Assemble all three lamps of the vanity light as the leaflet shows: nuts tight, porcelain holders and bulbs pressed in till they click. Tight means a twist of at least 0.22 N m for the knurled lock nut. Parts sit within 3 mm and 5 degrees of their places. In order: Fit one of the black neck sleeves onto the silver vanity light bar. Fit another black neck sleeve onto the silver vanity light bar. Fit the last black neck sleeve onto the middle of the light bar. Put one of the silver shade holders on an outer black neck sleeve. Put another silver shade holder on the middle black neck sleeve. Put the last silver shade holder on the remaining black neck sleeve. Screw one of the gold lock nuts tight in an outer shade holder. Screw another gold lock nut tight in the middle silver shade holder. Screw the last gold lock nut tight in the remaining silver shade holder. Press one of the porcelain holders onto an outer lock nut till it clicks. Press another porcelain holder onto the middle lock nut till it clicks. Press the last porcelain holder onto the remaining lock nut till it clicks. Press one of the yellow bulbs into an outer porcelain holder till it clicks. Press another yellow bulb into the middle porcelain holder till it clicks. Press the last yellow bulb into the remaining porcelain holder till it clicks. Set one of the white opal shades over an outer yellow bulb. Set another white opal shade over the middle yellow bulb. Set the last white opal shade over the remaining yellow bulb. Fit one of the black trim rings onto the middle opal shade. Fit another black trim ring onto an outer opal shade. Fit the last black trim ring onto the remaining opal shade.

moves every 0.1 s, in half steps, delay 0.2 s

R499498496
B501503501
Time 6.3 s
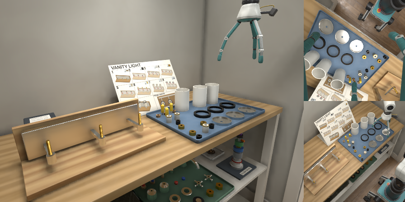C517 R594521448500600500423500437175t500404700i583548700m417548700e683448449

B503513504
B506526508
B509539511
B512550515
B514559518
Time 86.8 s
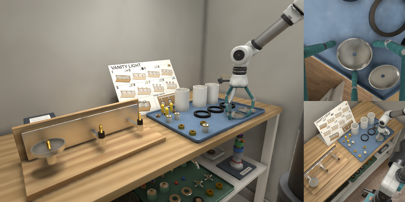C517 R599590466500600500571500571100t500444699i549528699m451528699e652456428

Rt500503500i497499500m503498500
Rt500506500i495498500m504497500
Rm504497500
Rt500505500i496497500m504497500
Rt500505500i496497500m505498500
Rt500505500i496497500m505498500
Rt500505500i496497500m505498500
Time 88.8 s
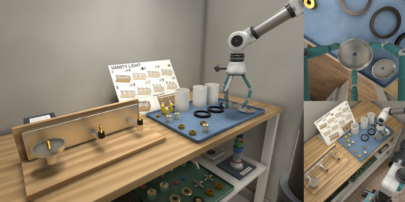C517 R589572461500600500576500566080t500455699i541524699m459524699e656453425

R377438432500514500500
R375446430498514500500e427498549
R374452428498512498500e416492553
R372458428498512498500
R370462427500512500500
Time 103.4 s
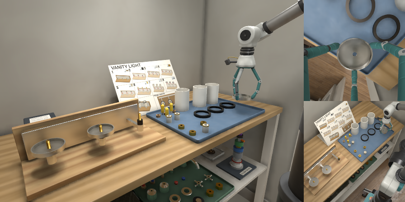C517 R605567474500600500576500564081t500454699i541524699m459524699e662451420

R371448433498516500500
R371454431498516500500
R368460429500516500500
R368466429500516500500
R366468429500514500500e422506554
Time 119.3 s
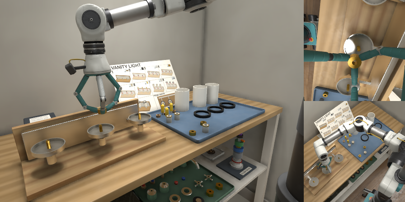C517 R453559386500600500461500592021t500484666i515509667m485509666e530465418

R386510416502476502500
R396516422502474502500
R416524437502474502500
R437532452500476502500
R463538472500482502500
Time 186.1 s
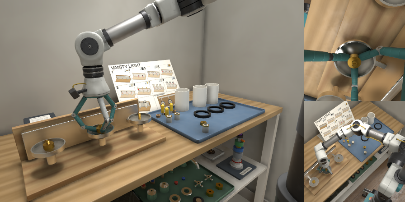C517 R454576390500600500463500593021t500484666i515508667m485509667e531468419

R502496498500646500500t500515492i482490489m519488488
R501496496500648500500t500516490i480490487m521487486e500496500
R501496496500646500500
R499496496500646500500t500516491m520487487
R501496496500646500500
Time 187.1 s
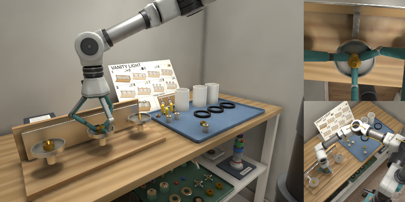C517 R454576390500600500600500500021t500484666i514509667m485509667e531467419

R499496496500646502500e498496500
R499496496502648502500
R499496496502644502500
R499496496502628500500
R499496496502608500500
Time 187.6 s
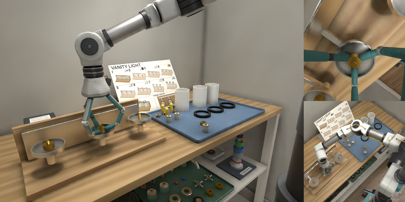C517 R454576390500600500557500418021t500484666i515508667m485509667e531467419

R499496496500592500500
R499496496502582500500t500515492i478491486
R500496498502570500500
R502496498502558500500
R502498498502548500500i476493486m518483486
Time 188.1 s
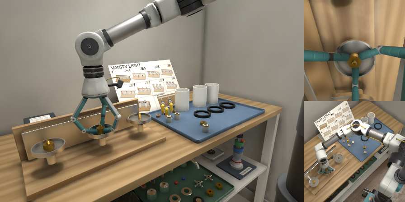C517 R454576390500600499492499400021t500484666i516507667m487511667e531467419

R501498496502544500500
R501498496502542500500i475495486m517481486
R500498498502538500500i475497486m517480486
R500498498502528500500
Ri475499486m515478486
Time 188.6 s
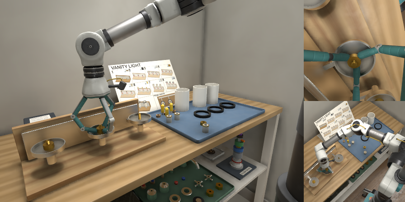C517 R454576390499600500462500408022t500484666i517504667m488513667e531467419

hold
Ri475500486m514476485
R500496498500504498500
hold
Ri477498487m514475485
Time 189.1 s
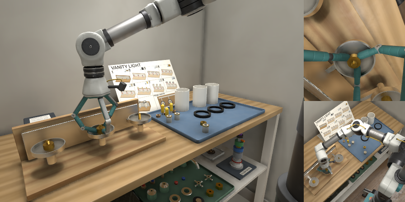C517 R454576390499600500454500411021t500483666i515507666m488514667e531467419

hold
R500498498502504500500
R500498498502516500500i478497488m513474485
R500498498502530500500
R500498498500542498500
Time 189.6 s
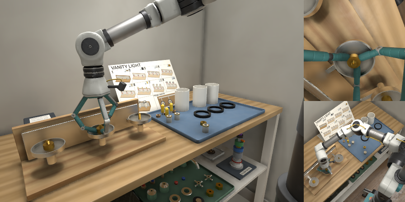C517 R454576390500600500453500412021t500483666i514508666m488514667e531467419

R500498500500546498500i478498488m513473484
R500498500500538498500
hold
R500498500
Ri479498489m512472484
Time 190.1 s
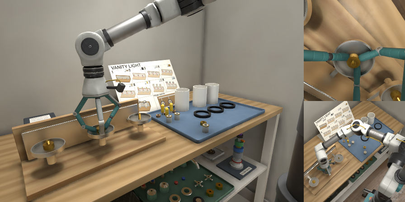C517 R454576389500600500434500424021t500483667i513508666m488514667e531467419

hold
hold
R500496500t500509496i489498495m509487493
Rt500501500i500499500m501500500
Rt500499500i501499500m502504500
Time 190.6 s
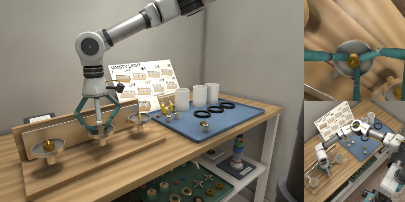C517 R454576390500600500432500426021t500483667i513509666m487512667e531467419

Rt500498500i501500500m500504500
Rt500497500m498502500
R502494498500500500500t500497500i501501500m498502500
R502482498500494500500t500492500i507505500m492502500
R504466499500488500500t500494500i509505500m492500500
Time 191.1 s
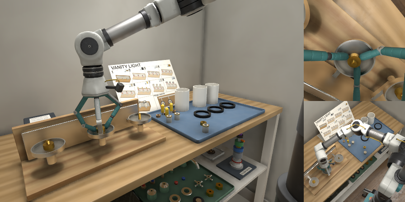C517 R454576390500600500432500427027t500479667i516510667m486515668e531467419

R511454502500474500500i506503500m493499500
R519450507500462500500m497498500
R531452515500454500500
R542458519500450500500
R551466526502450500500e543468539
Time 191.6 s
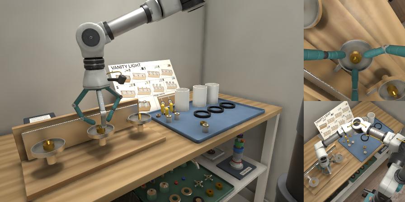C517 R457568391500600500445500417041t500473667i524514667m477514668e534462422

R558472529502448500500e547470541
R564478532500448500500
R571482535500448498500m499500500
R575486538500450498500
R578490540500450498500
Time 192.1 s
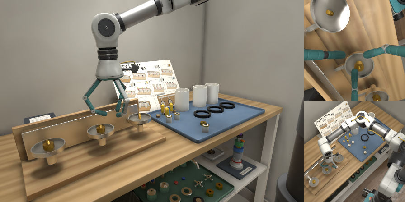C517 R467563397499600500476500403041t500473667i524514667m477514668e543457431

R580492541500450498500
R582496543500448498500
R585500544500448500500
R587502544500448500500
R589504546500448500500
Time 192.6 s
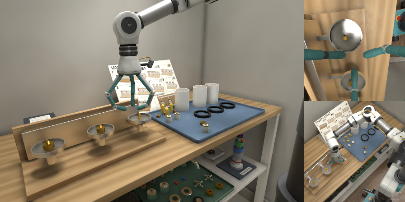C517 R483562406500600500510500401042t500473667i524514667m476514668e558454438

R591506545500448498500e586488528
R591508547502448498500
R591510547502448500500
R591512545500448500500
R593514545500448500500
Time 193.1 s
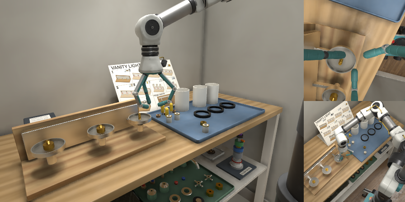C517 R500564415500600500544500410042t500473667i524514667m476514668e575452444

R591514547500448498500
R589516548500448498500
R589518548500448498500
R589518546500448500500e591498501
R589520544500448500500
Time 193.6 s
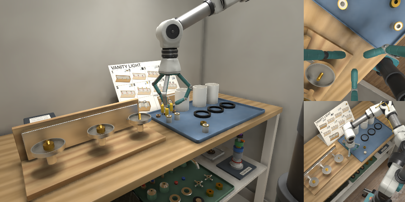C517 R518567425500600500572500430042t500473667i524514667m476514668e593452446

R587520544502448500500
R582522543502450500500
R580524541502450500500
R578524540500450500500
R575526538500448500500
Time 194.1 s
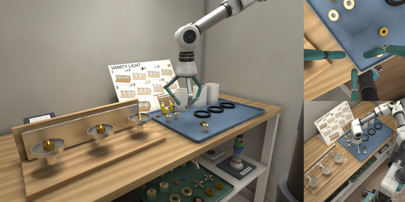C517 R534572434500600500591500458042t500473667i524514667m476514668e609453445

R571526537500448500500
R567528533500448500500
R560528530500450500500e550514485
R553530525502450500500e546516486
R544530523502450500500
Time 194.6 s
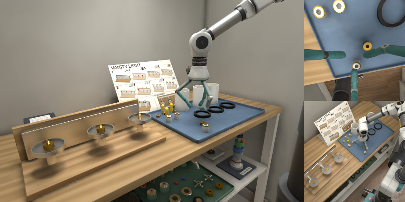C517 R548577441500600500600500492042t500473667i524514667m476514668e621454443

R535532516502452500500
R522532510500460500500
R513530504500470500500
R504522499
R502512498
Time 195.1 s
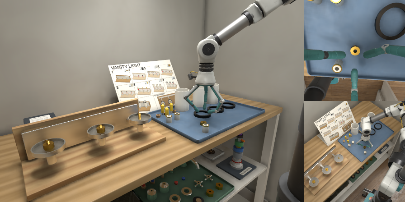C517 R554584445500600500598500521042t500473667i524514667m476514668e625457442

hold
hold
hold
R499512496
R499530496
R499550496
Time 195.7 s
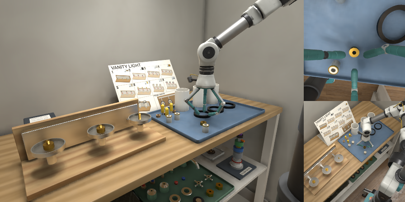C517 R554586445500600500597500524042t500473667i524514667m476514668e624458442

R500560498
R501558496
R501548496
hold
R499514496
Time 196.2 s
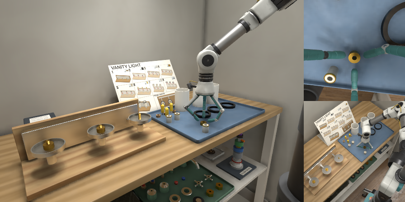C517 R554595445500600500597500524042t500473667i524514667m476514668e619462443

hold
R500500498
hold
hold
hold
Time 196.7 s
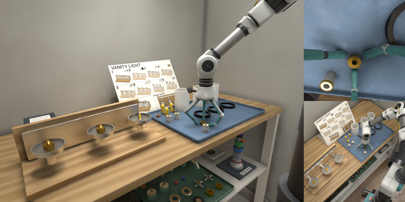C517 R554598445500600500597500524042t500473667i524514667m476514668e618463443

Rt500503500i498499500m503498499
Rt500505500i496498500m504497499
Rm504497500
Rt500505500i496498500m504498500
Rt500505500i496498500m504498500
Rt500505500i496497500m504498500
Rt500505500i496497500m504498500
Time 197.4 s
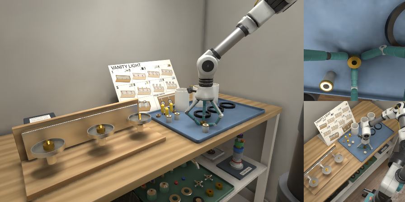C517 R554598445500600500597500524028t500481667i518511667m482510667e618463443

Rt500499500i496497501m499500500
Rt500502499i498499499m502498499
Rt500505496i494497496m507496496
Rt500508495i494496495m509495495
Rt500507496
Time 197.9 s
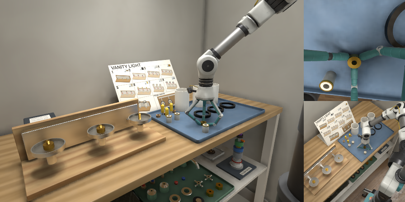C517 R554598445500600500597500524023t500483667i515509667m484509667e619463443

R499494496i493496497
R499476496500498500500t500506498
R499454496500494500500m508494496
R493434493500482500500i492496496e520470499
R484422489500466498500
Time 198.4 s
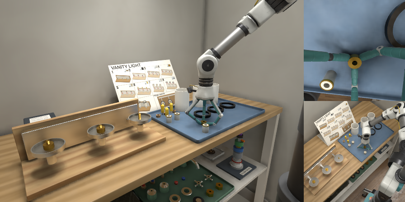C517 R554596445500600500597500525022t500484666i515509666m485509667e620462442

R471422483500456498500t500507497
R460426478500450498500t500508496i491495495m510494495
R449432474500448500500i490494494m511493494
R442438471500446500500
R433444467500446500500
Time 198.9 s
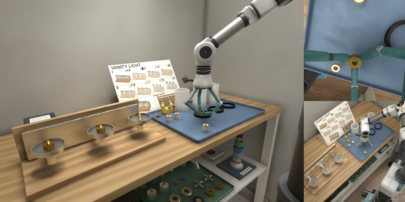C517 R549582443500600500587500550022t500484666i515509666m485510667e620457443

R429448463500446500500i490495495
R425452462500448500500
R422454460500448500500e437486511
R422458460500448498500e429484510
R418462459500448500500e426484508
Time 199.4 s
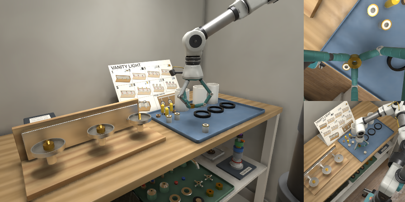C517 R536573437500600500564500577021t500484666i515509666m485509667e611454445

R418464459500448500500
R418468457500446500500
R418470457500446500500
R416472458500446500500
R418476459500448500500
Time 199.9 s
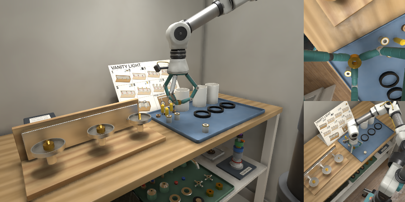C517 R520567429500600500533500594021t500484666i515509666m485509667e595451446

R418478459500448502500
R420480459500448502500
R422484460500448502500
R424486460500448500500e425496486
R427490464500448500500
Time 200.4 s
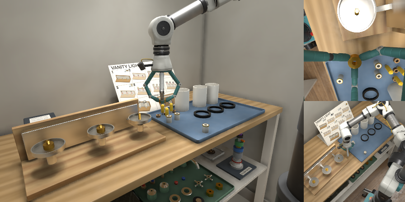C517 R504563422500600500499500600021t500484666i515509666m485509667e580451445

R431492465500448500500i489496494m510492494
R436494468500448500500
R444500469500448500500
R451506472500448502500
R462512478500450502500
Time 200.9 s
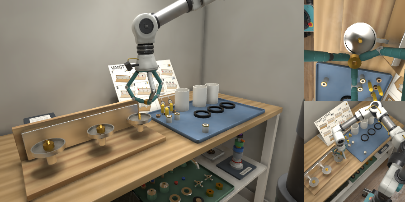C517 R491562416501600500465500594022t500484666i515509666m484509667e566451442

R473518484500454502500
R484526491500466500500
R493532493
R497526496
hold
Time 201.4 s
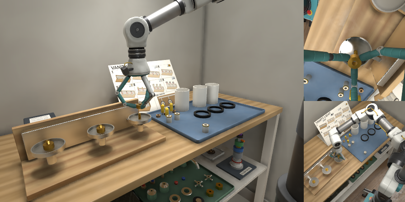C517 R485566413500600500440500580022t500484666i515509666m484509667e561455440

hold
hold
hold
R500502498
R498506498
R498512498
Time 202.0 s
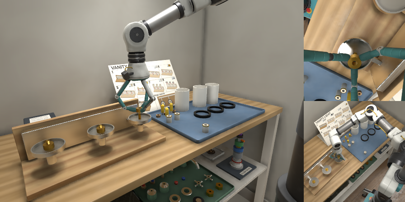C517 R485568413500600500440500580022t500484666i515509666m484509667e560456439

R498518498
R500514498
hold
R501502496
hold
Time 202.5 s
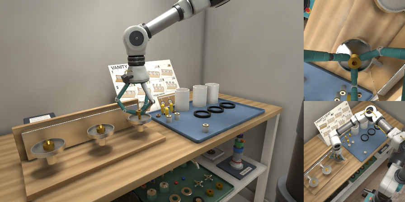C517 R485571414500600500440500580022t500484666i515509666m484509667e560458439

hold
hold
R499506496
R499516496
R500522498
R500520498502508500500
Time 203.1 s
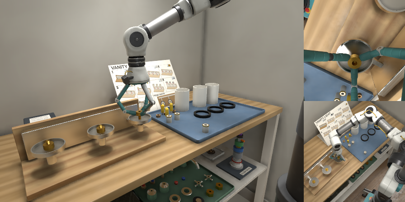C517 R485572413500600500440500580022t500484666i515509666m484509667e559458439

R502514498502546500500
R500506498502590502500e498500498
R501502496500626502500
R501502496500644502500
R501502496500650500500
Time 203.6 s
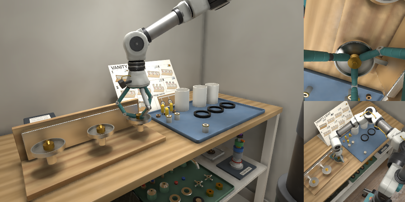C517 R485575414500600501470499595021t500484666i515509666m485509666e559459438

R501500496500654500500
R501500496500654500500
R501500496500656502500e504504501
R503500495500654502500
R503500495500654500500
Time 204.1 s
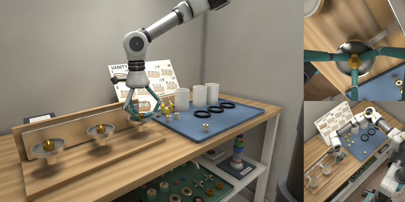C517 R485575414500600500564500577021t500484666i515509666m485509666e559460438

R503500495500654500500
R503500495500656500500e500502500
R503500495500656500500
R503500493500656500500
R501500494500654500500
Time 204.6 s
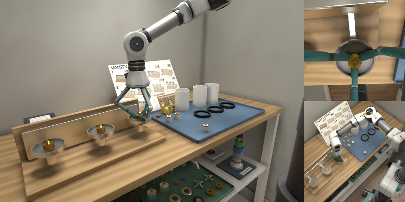C517 R485575414500600500599500486021t500484666i515508666m485509666e559460438

R501500494500654500500
R501500494502654500500
R501500494502654500500
R501500494502654500500e502504500
R501500494500654502500
